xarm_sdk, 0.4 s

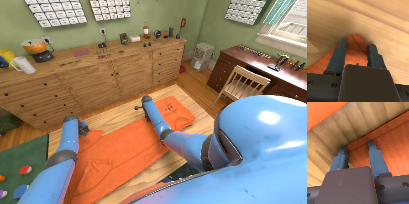R 586 -251 15, 0 0 -100, -94 34 0, 40. L 713 244 18, 22 4 -97, 19 -98 0, 41. Base. Head -29 49. Camera 92 -36 826, 58 -32 -75, -48 -88 0
right.set_servo_cartesian([586.5, -251.1, 14.8, -180.0, 0.1, -110.0])
right.set_gripper_position(358)
left.set_servo_cartesian([712.7, 243.5, 17.7, 179.9, -13.2, 11.1])
left.set_gripper_position(370)
base.move(0.0, 0.0, 0.0)
head.move(-28.7, 48.6)

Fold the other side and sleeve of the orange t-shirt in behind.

right.set_servo_cartesian([586.8, -251.2, 12.6, -180.0, 0.1, -110.0])
left.set_servo_cartesian([712.0, 243.9, 16.3, 179.9, -13.2, 11.1])
left.set_gripper_position(343)
